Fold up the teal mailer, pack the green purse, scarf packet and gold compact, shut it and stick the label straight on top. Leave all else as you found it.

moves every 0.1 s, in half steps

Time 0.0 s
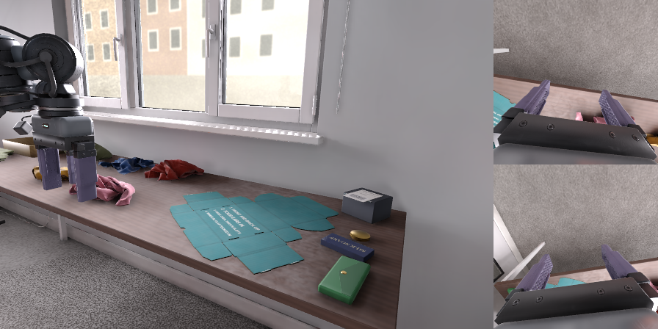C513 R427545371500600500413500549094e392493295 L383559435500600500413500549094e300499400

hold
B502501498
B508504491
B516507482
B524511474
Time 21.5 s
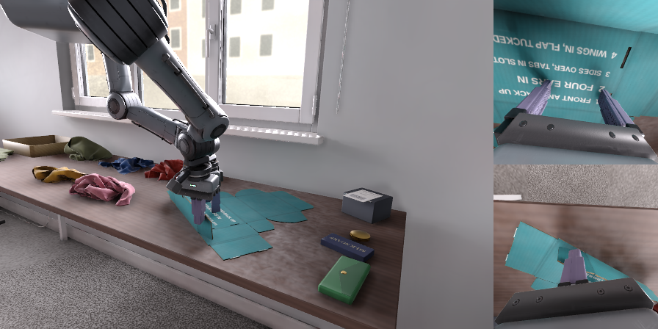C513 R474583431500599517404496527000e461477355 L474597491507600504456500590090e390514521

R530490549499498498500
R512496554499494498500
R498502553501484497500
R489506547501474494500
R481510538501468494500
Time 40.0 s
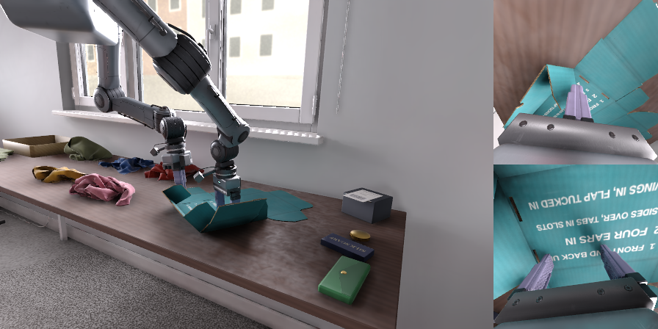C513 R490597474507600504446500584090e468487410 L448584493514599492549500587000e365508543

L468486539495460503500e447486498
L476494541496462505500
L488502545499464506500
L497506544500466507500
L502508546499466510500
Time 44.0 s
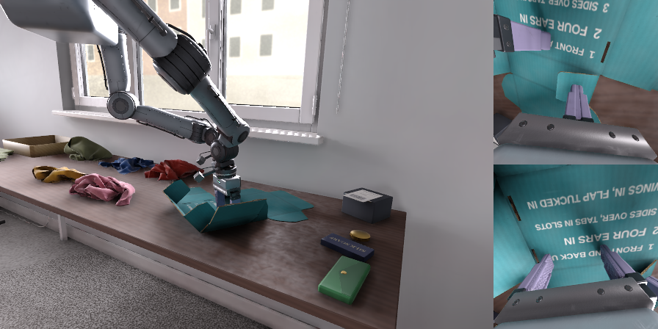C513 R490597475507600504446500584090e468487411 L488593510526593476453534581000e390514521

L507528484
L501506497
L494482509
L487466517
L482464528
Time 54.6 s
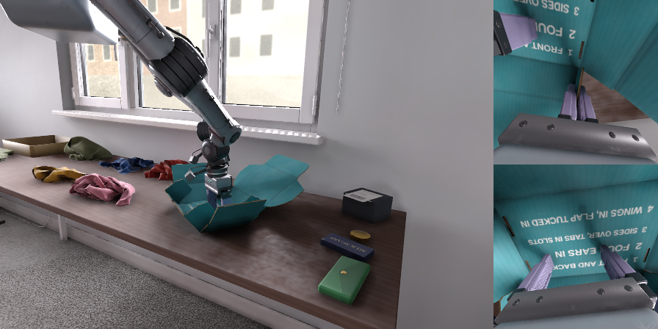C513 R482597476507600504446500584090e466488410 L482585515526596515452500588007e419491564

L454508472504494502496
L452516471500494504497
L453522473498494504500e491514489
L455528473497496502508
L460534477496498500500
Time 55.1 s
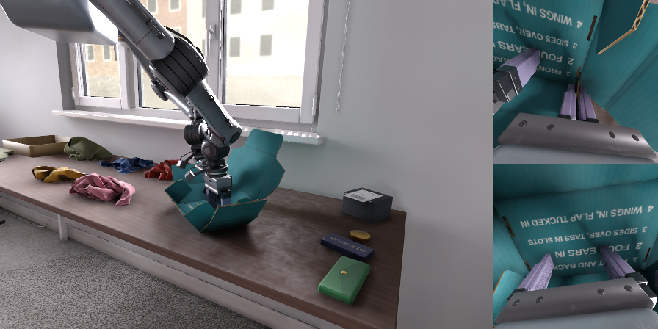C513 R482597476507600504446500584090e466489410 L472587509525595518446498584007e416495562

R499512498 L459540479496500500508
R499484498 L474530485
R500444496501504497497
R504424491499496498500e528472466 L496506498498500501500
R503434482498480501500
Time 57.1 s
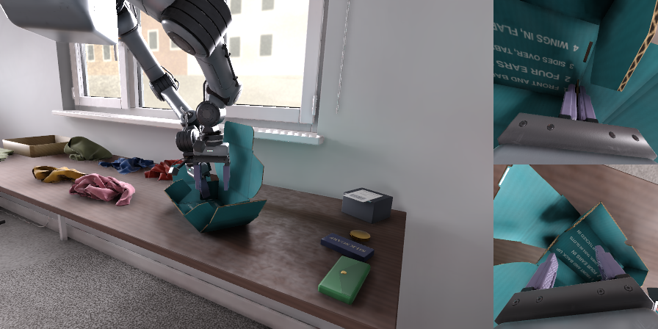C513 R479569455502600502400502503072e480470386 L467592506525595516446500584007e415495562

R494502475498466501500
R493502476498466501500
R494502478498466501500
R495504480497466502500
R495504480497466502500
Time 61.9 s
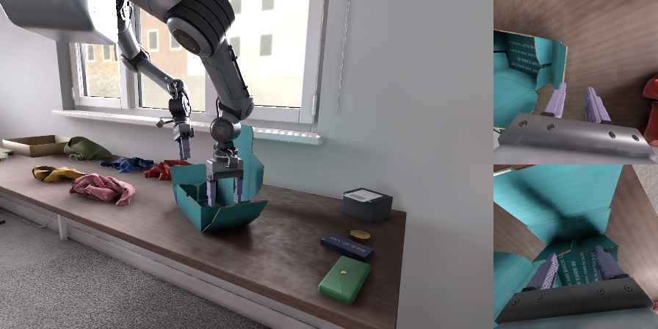C513 R488579453501600500412500452071e481470391 L441565538518593467456538581038e374466595

hold
L500500500
hold
hold
L500528493
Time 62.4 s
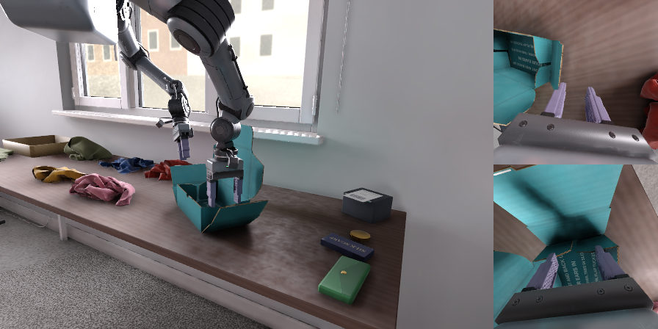C513 R488579453501600500412500452071e481470391 L441566538519592466456539581038e373463597

L502556487500498500500
L507564477492498495500
L513558471485498491500
L517548463482500490500
L521536459486500492514
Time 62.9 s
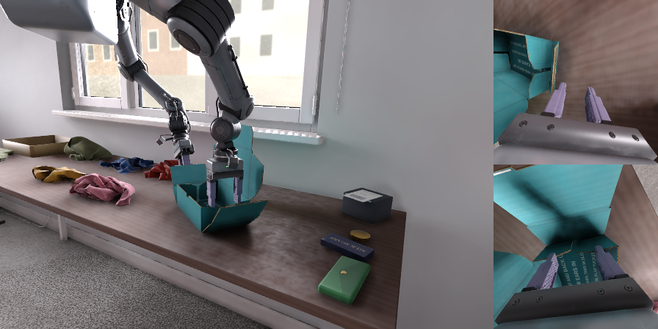C513 R488579453501600500412500453071e481470391 L445581530525586456457550575038e373476589

L527512453
L530492449500500500500
L531476448507500503500
L528472450510500505500
L530476449511500507500e540526480
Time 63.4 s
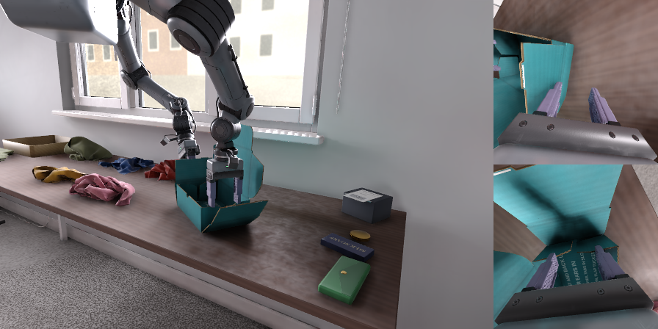C513 R488579453501600500412500452071e481470391 L453578516523588459456547577052e378484583

L530484449511500507500e547532473
L530492446514500508500
L529500447517500508496
L521508459522500512500
L514514470527500517486
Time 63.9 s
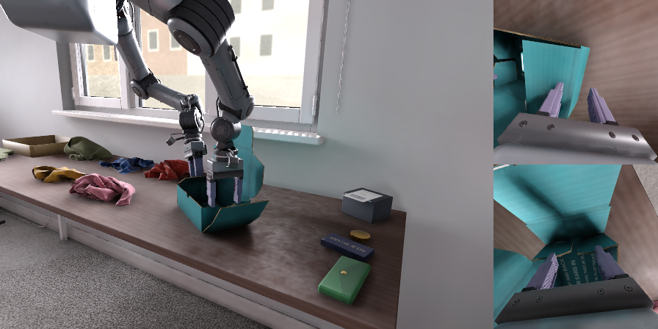C513 R488579453500600500412500452071e481470391 L460577504515596475453529583041e392494573

L509520480529500517500
L505528490529500517500
L502538492526500515500
L500544496522500512496
L494552501515500509500
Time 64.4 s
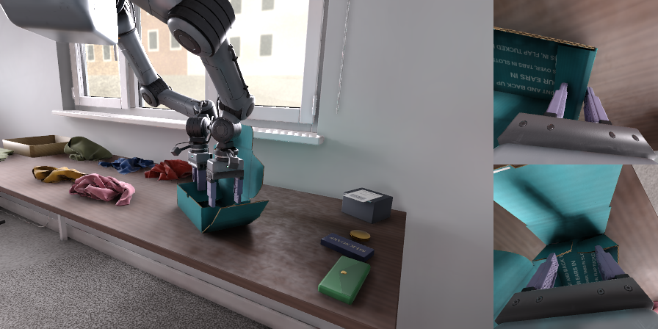C513 R488579453501600500412500452071e481470391 L462585500502600497451504587034e408501557

L495554503511500507500
L493554507
L494548506504500502466
L493532507
L491528505
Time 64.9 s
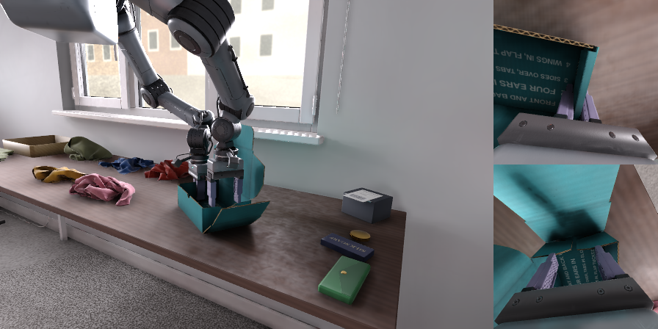C513 R488579454500600500412500452071e481470391 L462593502500600500451500587013e409502554

L493522500e510500494
L491522501
hold
L492522502498500501500
L492520502497500499500
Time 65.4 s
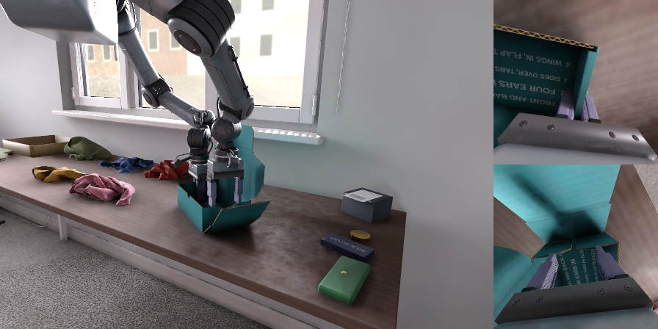C513 R489579453501600500412500452071e481470391 L462593502501600500451500587013e410501554

L492520502494500499500
hold
L492520502493500497500
L492520502491500496500
hold
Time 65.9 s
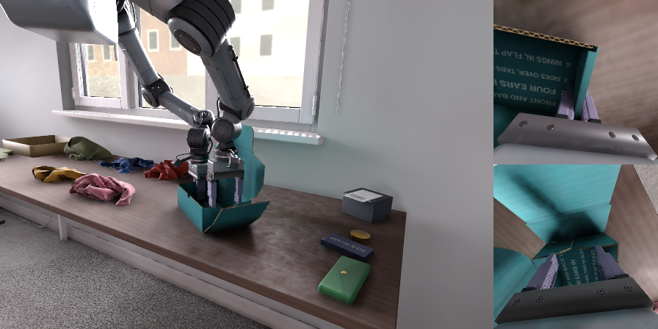C513 R489579453501600500412500452071e481470391 L462593502501600499451501587013e409501555

L490520504491500496500
hold
hold
L491522501493500497508
L493526500497500499500
L493528497498500501500
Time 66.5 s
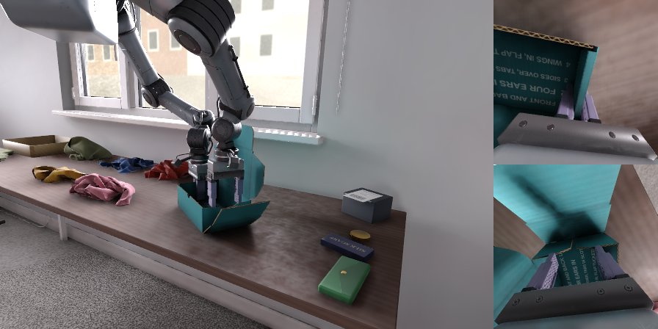C513 R489579453501600500412500452071e481470391 L462593502501600500451501587013e410501555

L495530496501500502500
L495528496501500502508
hold
L495510496
hold
hold
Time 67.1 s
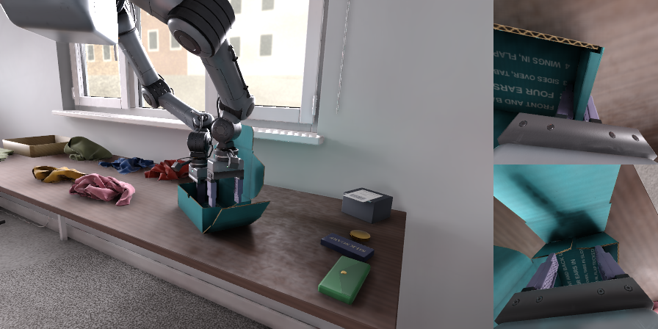C513 R489579453501600500412500452071e481470391 L462597502500600501451499587014e410502553

hold
L495504496498500501510
L495500496498500501508
L495494496
L496482498
L497454499
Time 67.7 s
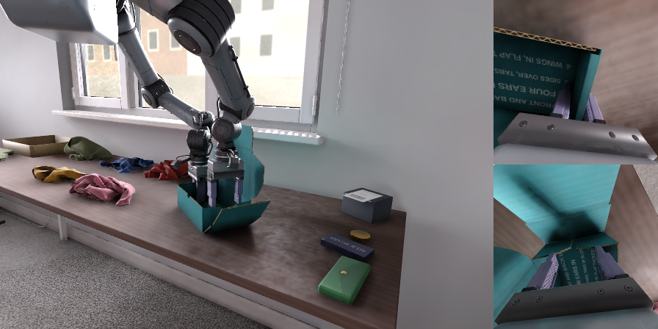C513 R489579453500600500412500452071e481470391 L461593501500600500451500587022e410502554

L498428501
L498416501e511492510
L497418499e543470525
L495444503505500504500e580444535
L487478520512500509500e591432533
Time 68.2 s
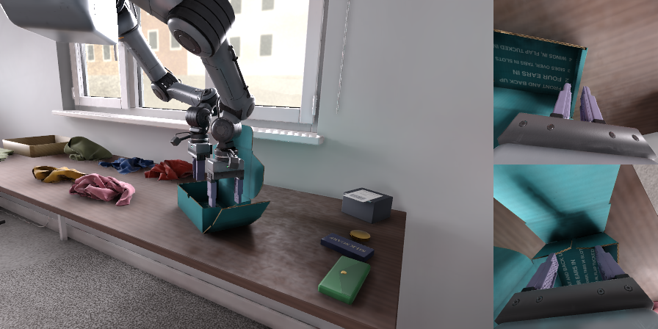C513 R489579453500600500412500452071e481470391 L461575502499600503451497587022e418495559

L487504525511498507500e561452519
L492516514e526478508
L494522501
L497522499
L496524500
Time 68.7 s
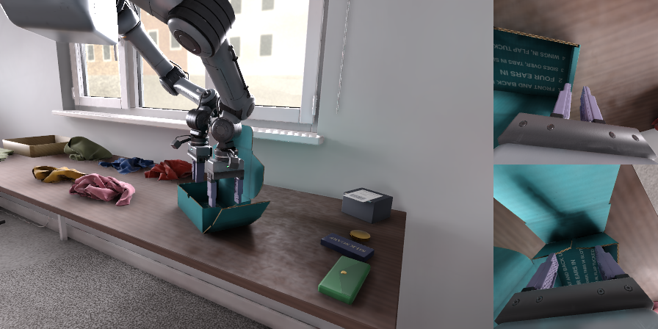C513 R489579453500600499412500452071e481470391 L460577504497600506451493587022e426489561

L495530503
L495528503501500502500
hold
hold
L495522503
R494504494501500502467 L495514503
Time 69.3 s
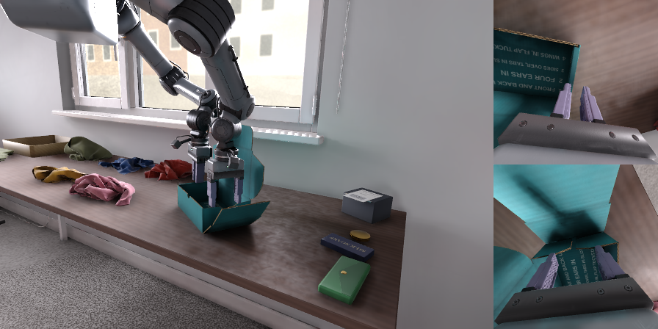C513 R489579453500600499412500452071e481470391 L460578504497600505451494587021e426489562

R497480488501508502500
R499454484502520503500e508474467
R506450482505534504500
R507462481506544506500
R504472479504548507500
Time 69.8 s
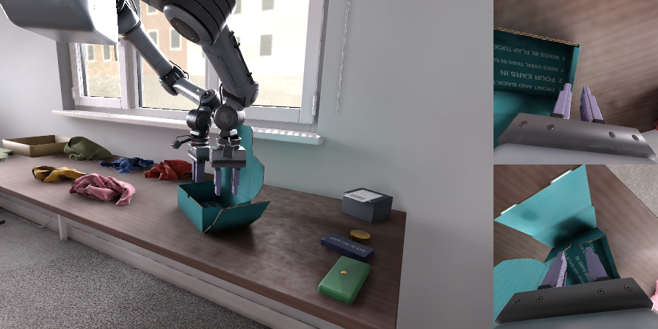C513 R489569449497600503402498479038e481466383 L460578504497600505451494587022e426489561

R507472477504548507500
R511474472504548507500
R515476467506550506500
R518484465506548510500
R521494461507546515500
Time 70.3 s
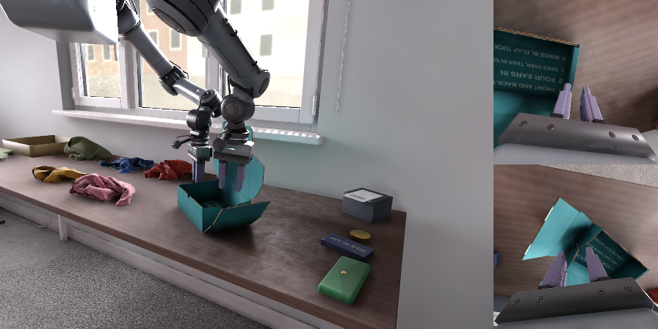C513 R493563442493599510402492520038e478465370 L460578504497600505451494587022e426489561

R528500454506546517500
R531506448506546517500e486494462
R535508446508546516500e485496464
R535508446509546518500e485498467
R535508446507546519500
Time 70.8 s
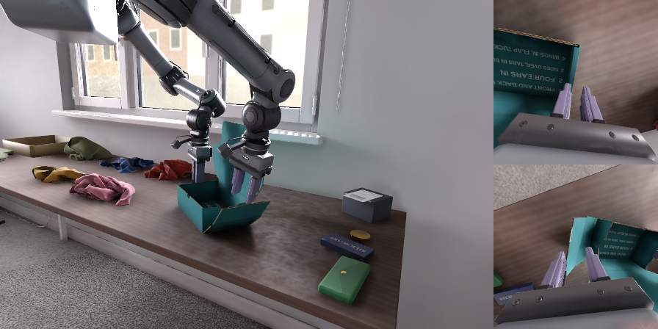C513 R502564428484596522423474559038e474464360 L460578504497600505451494587022e426489561

R536508447506546517500
R535508446508546516500
R532508450508542516500
R521504469504526510500
hold
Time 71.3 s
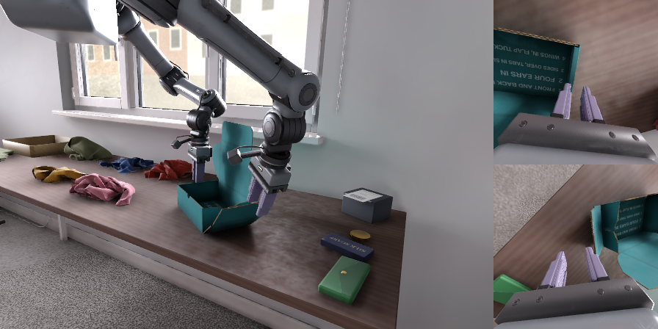C513 R510566415481592534455461580038e471465356 L460578504497600505451494587022e426489561

hold
R500500500500500500500
R500500500
R497518507
R494548518501498502500
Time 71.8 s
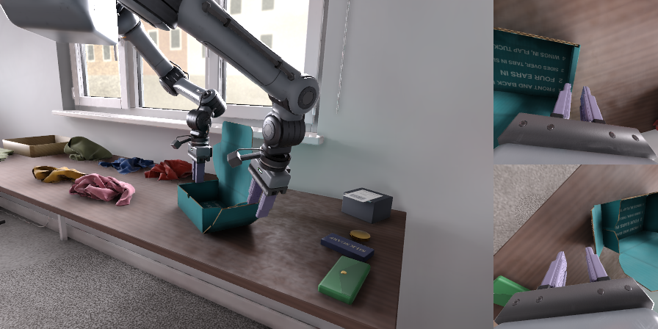C513 R510569416481592534455461580038e471466357 L460578504497600505451494587022e426489561

R486566527508498505500
R482566535517500508500
R473552540518500510500
R469528552513500506500
R467502558504500502514
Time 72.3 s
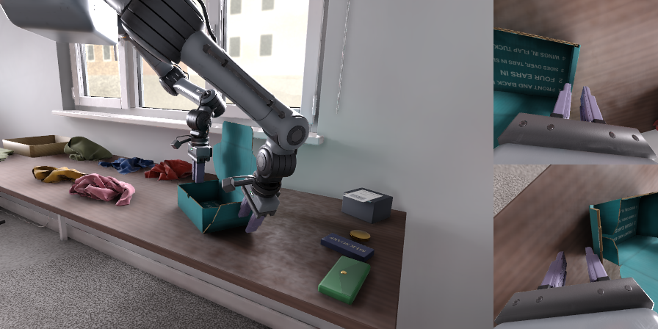C513 R504582428474586545458448574038e471476368 L460578504497600505451494587022e426489561

R465482557496500498500
R466472559491500494500e497494488
R465476557486500492500
R465484561486500492500
R463494562485500491500
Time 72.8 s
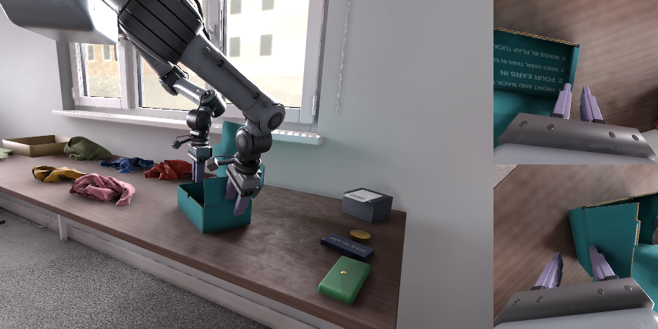C513 R494576444480591535455459579052e470476367 L460578504497600505451494587022e426489561

R469504552479500489496
R476510538475500487500
R483516527473500483486
R489522516471500483500
R492532510472500485500
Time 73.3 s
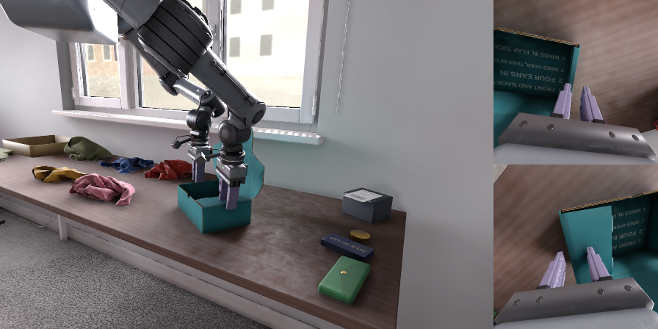C513 R490580453494599512451486586038e472479379 L460578504497600505451494587022e426489561

R495542503475500487500
R497548499482500490496
R498552497487500494500e497514542
R499554494492500498500
R500554496494500499500
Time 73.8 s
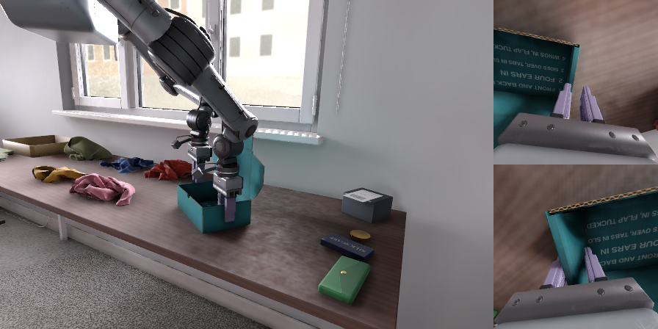C513 R490592453500600500451500587034e472483391 L460578504497600505451494587022e426489561

R500542496496500498466
R500520493
R498518492 L492514502
R493516497
R495516496500500500500
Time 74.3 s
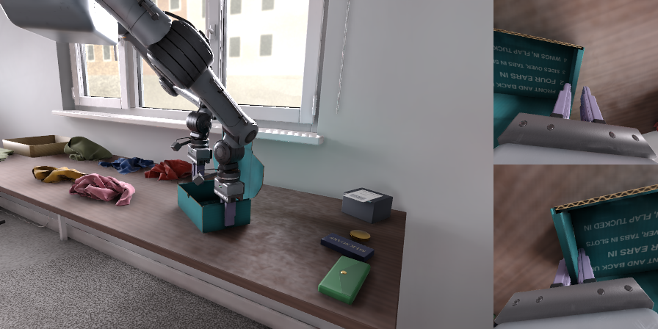C513 R491594452500600500451501587012e471484393 L460579504497600506451493587022e426490561

hold
R495514496501500502500
R495514496504500502500
R495514496504500502500
R495514496505500504500
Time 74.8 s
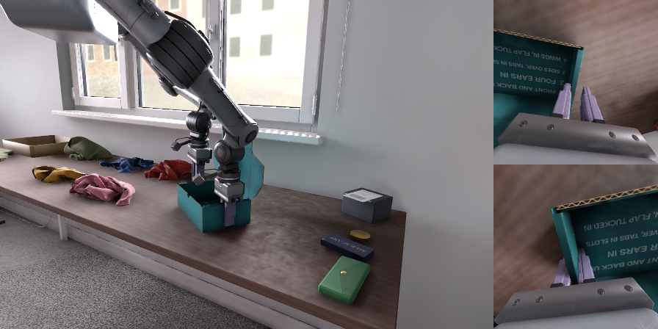C513 R491594452500600501450500587012e471484392 L460579504497600506451494587022e426490561

R495514496508500505500
R494514494508500505500
R494514494508500505500
hold
hold
